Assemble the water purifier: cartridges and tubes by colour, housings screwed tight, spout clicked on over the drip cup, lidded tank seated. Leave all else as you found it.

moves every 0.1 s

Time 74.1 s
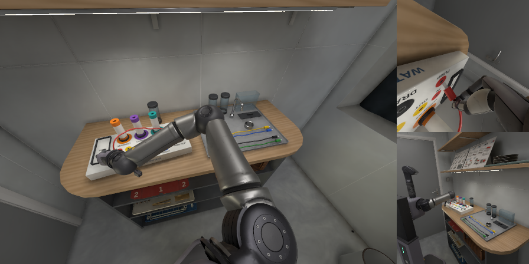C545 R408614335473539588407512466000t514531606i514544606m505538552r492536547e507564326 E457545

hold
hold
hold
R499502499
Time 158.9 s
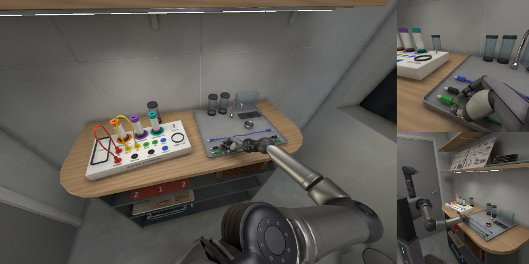C545 R530636354429568484478500597008t513525604i513555606m505537562r491534555e591595269 E457545

R498502499
Rt499502501i500495500
Rt499503501
Rt499503500i500494500
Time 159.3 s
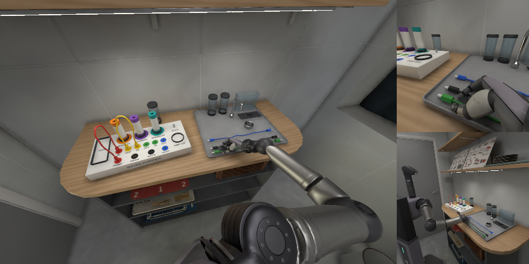C545 R529637353429568483478500597004t513527605i513551606m505537562r491534555e591595269 E457545

Rt500505500i501494500
Rt500506500i501494500
Ri501494499
Rt500506500i501493499
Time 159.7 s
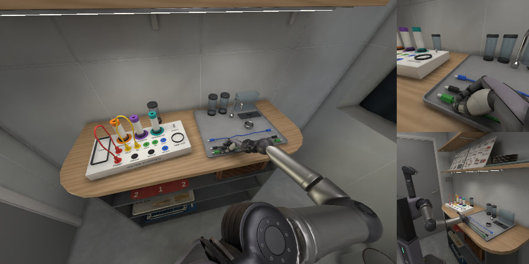C545 R529637353429568484478500597000t513531605i514546606m505537562r491534555e591595269 E457545

Rt500507499i501493498
Rt500508499
Rt500512496i501490496
Rt503529486i505473486m500500498r500500498
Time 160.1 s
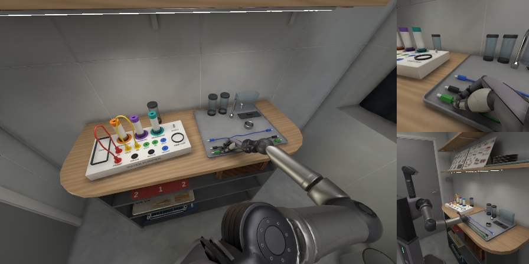C545 R530637353429568484478500597000t513534606i514546606m505537562r491534555e591595269 E457545

Rt506541473i509461472m500500497
Rt507545467i511457466r500500497
R498493500m500500497
R496482500501499499500r500500498
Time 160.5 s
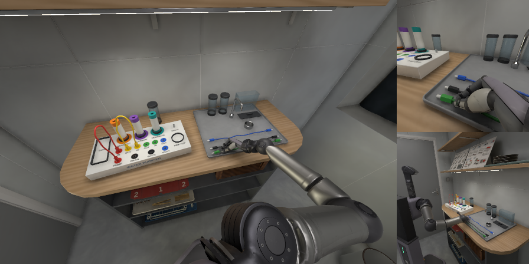C545 R529637353429568484478500597000t513535605i514545606m505537559r491534553e591595269 E457545

R486469500506494498500m500500497r500500498
R471458501514487497500r500500498e499498510
R453452501523480496500m500500497r500500498
R440450501530475495500r500500498
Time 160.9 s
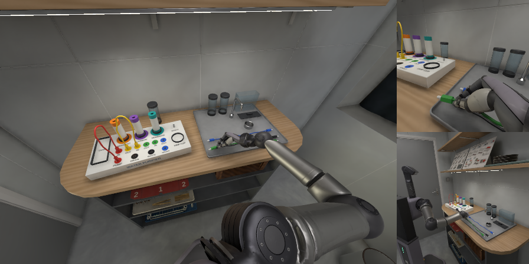C545 R523626354432572484467490594000t513535605i514544606m505537556r492534550e591593272 E457545

R433450501534472494500m500500498r500501498
R430452500535470493500m500500498r500501498
R429455500536470492500m500501498
R428460499537471490500r500501499
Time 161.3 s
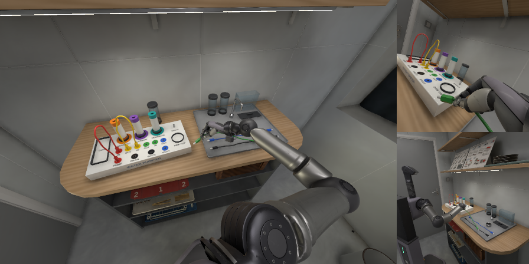C545 R502611354442581493438462569000t513535605i514544606m505537553r491535548e588592285 E457545

R428467499538473488500r500501499
R428474499539475486500
R429482498539477485500
R430488498540479484500
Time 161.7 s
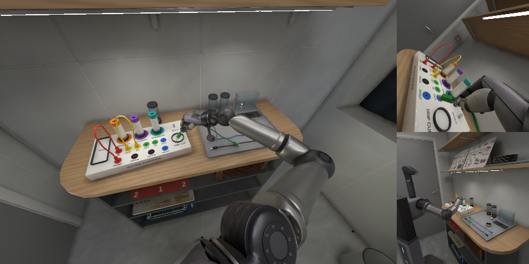C545 R479602355454588514417452529000t513535605i514544606m505538553r491536547e580583302 E457545

R431495497540482482500
R432501497541483481500
R433506496541485481500
R434510497542486481500
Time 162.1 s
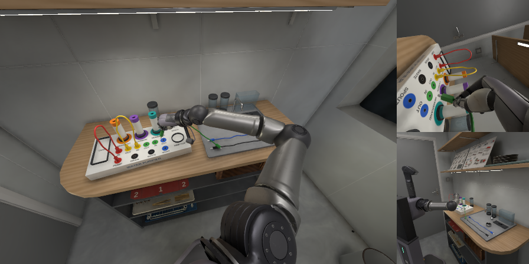C545 R458601356466583545406466492000t513535605i514544606m505538553r491536547e565572316 E457545

R437516496540487481500
R441524497538488483500
R453528498531490486500
R469529498521493491500
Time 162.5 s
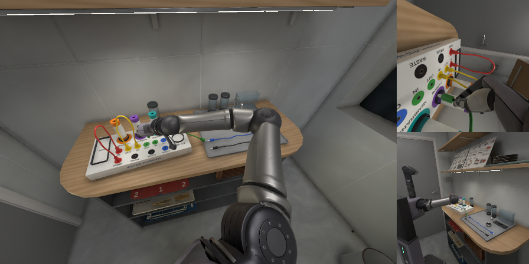C545 R440607356473564572405493470000t513535605i514544606m505538553r491536547e546566325 E457545

R484523498
R494514499505499498500
R498507499
hold
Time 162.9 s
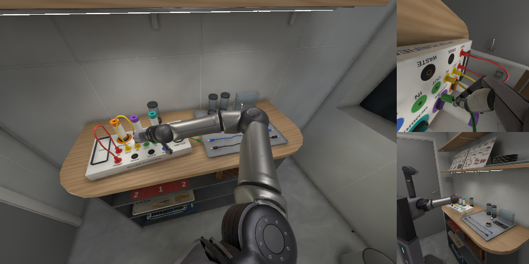C545 R435613356473558577406500467000t513535605i514544606m505538553r491536547e541568327 E457545

hold
hold
hold
hold
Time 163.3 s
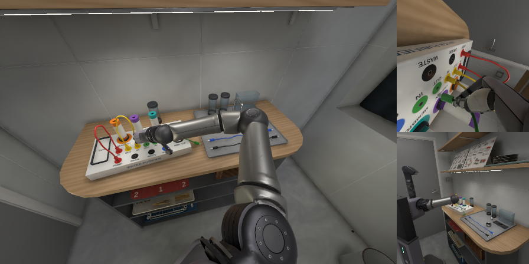C545 R435613356473558577406500467000t513535605i514544606m505538553r491536547e541568327 E457545

hold
R501499498
hold
hold
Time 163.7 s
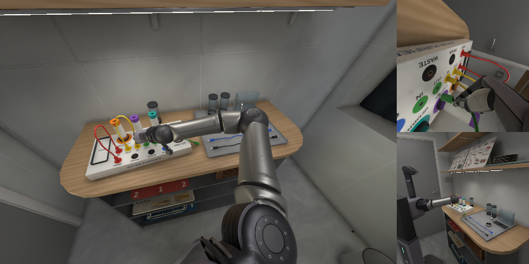C545 R436613356473558577406500467000t513535605i514544606m505538553r491536547e541568327 E457545

hold
hold
R499501491
R498503485
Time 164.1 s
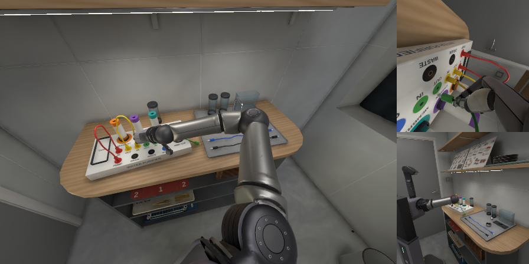C545 R436613356473558577406500467000t513535605i514544606m505538553r491536547e541568327 E457545

R498504485
R498503490
R499503495
R500504498
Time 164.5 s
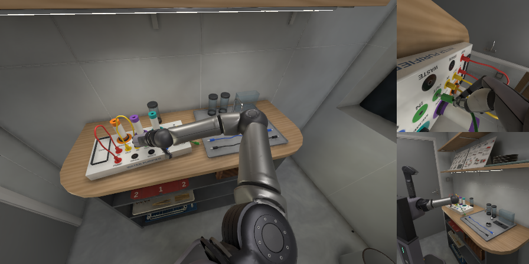C545 R435615352473558577406500467000t513535605i514544606m505538553r491536547e541569327 E457545

R499503501
R499502504
R498501507
R498502507
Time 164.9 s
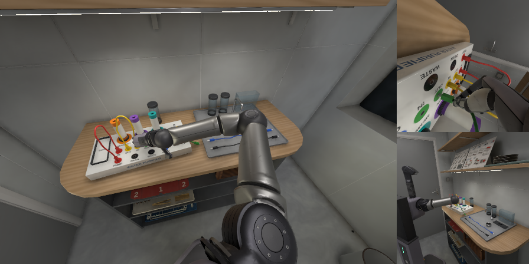C545 R435615353473558577406500467000t513535605i514544606m505538553r491536547e540569327 E457545

R498501506
hold
R499501501
hold
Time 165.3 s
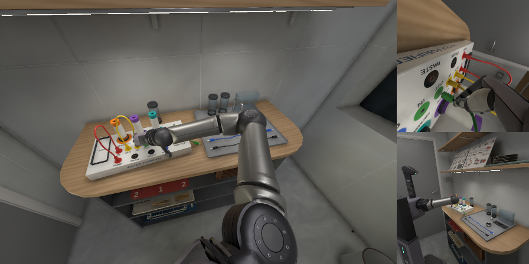C545 R435616355473558577406500467000t513535605i514544605m505538553r491536547e540569328 E457545

hold
hold
R500501501
Rt506539474i509463473
Rt504534480i507468480
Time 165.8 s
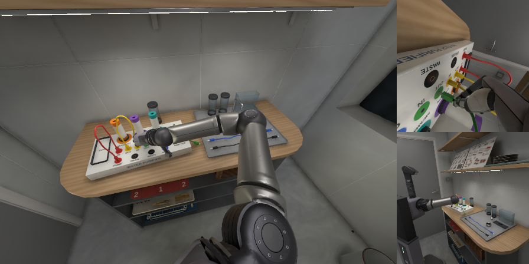C545 R435616355473558577406500467000t513535605i514544605m505538553r491536547e540569328 E457545

R499502501t503530484i506472484
R499505501t502527486i505474486
R499509500t502526488i505476488
R500512500t502524489i504478489
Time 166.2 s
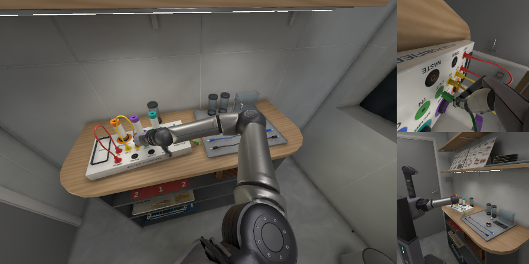C545 R435616356473557577406500467000t513535605i514543606m505538553r491536547e539569328 E457545

R500515500t502524490i504479490
R500516500t502523490
R500517500i504480491
R500516500t502522491
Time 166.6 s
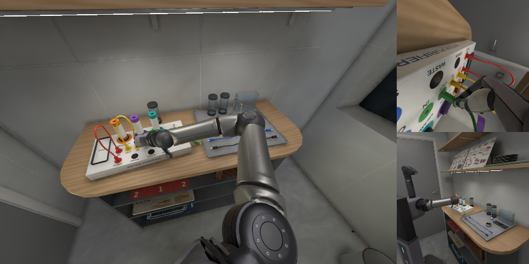C545 R434618356473556578406500467000t513535605i514543606m505538553r491536547e539571328 E457545

Ri504481491
R499514501t501521492
hold
hold
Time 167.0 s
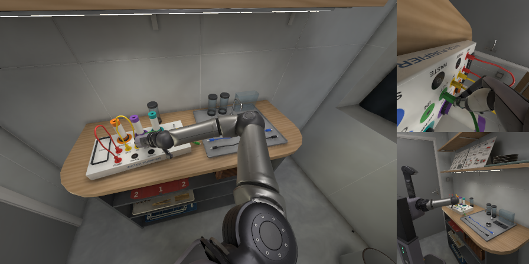C545 R434619356472556578406500467000t513535605i514544606m505538553r491536547e539572329 E457545

hold
hold
hold
hold
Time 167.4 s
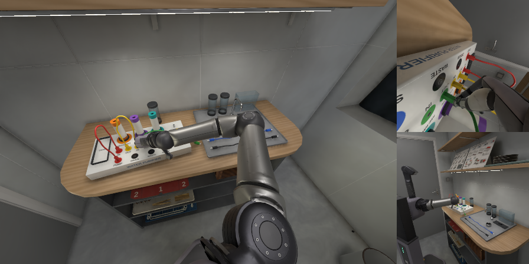C545 R434619356472556578406500467000t513536605i514544606m505538553r491536547e539572329 E457545

hold
R499504501
R499499501
R499498501
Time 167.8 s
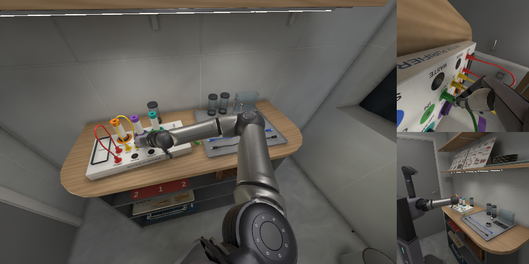C545 R434618355473557578406500467000t513536605i514544606m505538553r491536547e539571328 E457545

hold
hold
hold
hold
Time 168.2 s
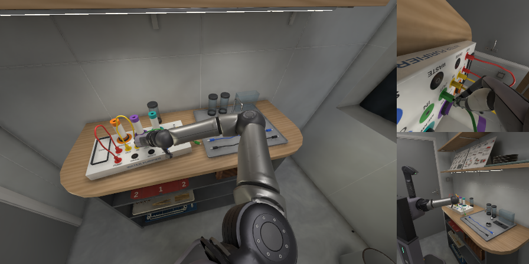C545 R435618355473558577406500467000t513536605i514544606m505538553r491536547e539570328 E457545

hold
hold
Ri504481491
R499500500t501514494i503486494m500499502r500499501
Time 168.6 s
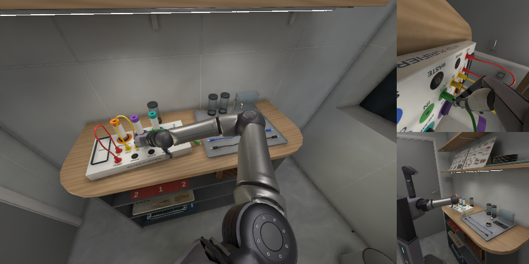C545 R435618355473558577406500467000t513536605i514544606m505538553r491536547e539570328 E457545

R499499499t500500498i500499498m500499506r500498505
R500497497t499490499i499508499
R503492491t499489499i499510499m500500505r500499505
R508486484499501500500t500489499i499511500m500501503r500500505
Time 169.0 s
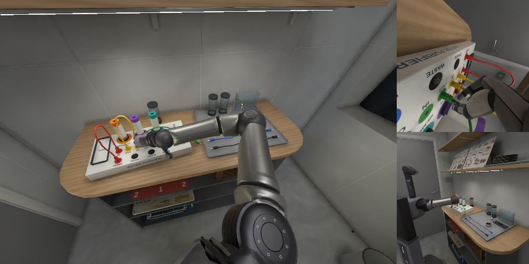C545 R435617354473558577406500467005t512527604i513552605m505537559r492534553e540570327 E457545

R520484480494509500500t500495500i499505501m500500502
R532485480487517501500m500500502r500500502
R543489485481526501500i500499500
R548494490478531502500
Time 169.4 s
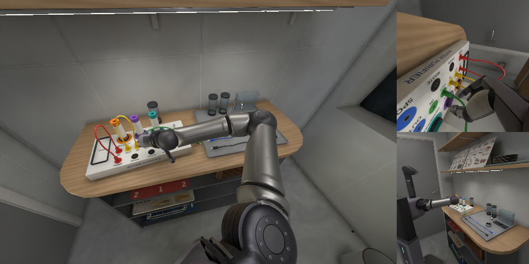C545 R446613348487568572401496485010t513524604i513555605m505537562r492534556e546568325 E457545

R550498496477534503500m500500501
R549499500478536504500
R548500504479537504500
R547501507480538505500
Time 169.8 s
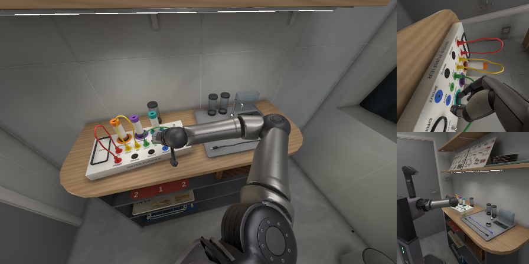C545 R462613348508584554404492526009t513524604i513555605m505537562r492534556e555570322 E457545

R546502511482538506500
R545503514484539507500
R543503517486539507500
R541504520487540507500
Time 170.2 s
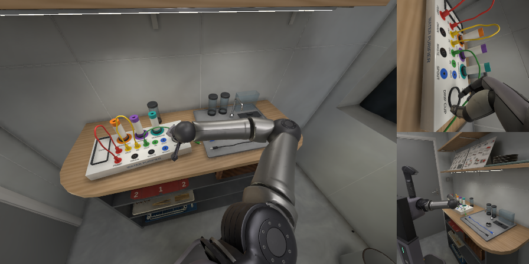C545 R477615352519593532424494565009t513524604i513555605m505537562r492534556e562571319 E457545

R539505523488540508500
R538507526490540508500
R535510525492538508500
R531513524493536507500
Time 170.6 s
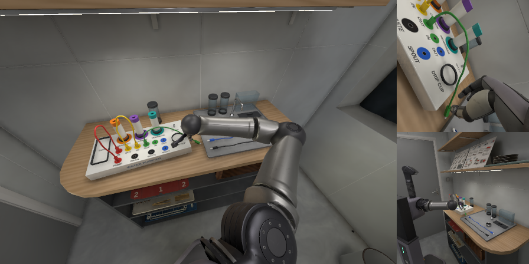C545 R490617360520597512460497591009t513524604i513555605m505537562r492534556e565573317 E457545

R522516518495528505500
R514517513496520503500
R506513506498511502500
hold
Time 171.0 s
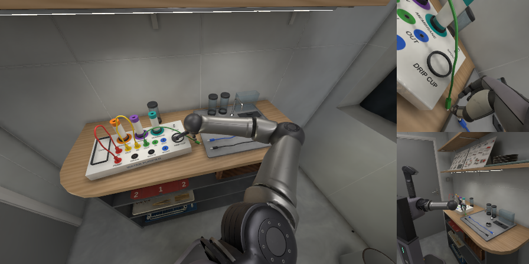C545 R494622363517598503481500598009t513524604i513555605m505537562r492534556e564573317 E457545

R500503500
hold
hold
hold
R499502503500505500500
